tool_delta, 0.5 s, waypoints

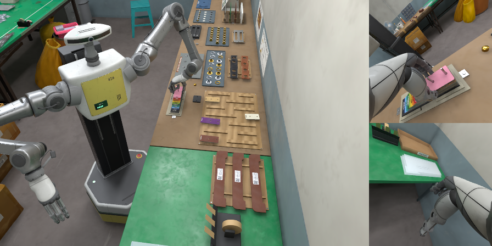R -509 949 559, 0 100 0, 62 0 -78, 104, tips 9 -10 133, 25 112 135, 7 113 135, -11 113 131. L -63 1087 1490, 0 100 0, 99 0 -11, 45, tips 13 -19 134, 26 -80 135, 7 -81 135, -11 -47 61. Base. Camera 1139, -1 68 73, 100 2 0

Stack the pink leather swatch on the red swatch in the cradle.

R500500500500500500500 L500500500500500500503t500502500i500498500m500498500r500500500 B500500499
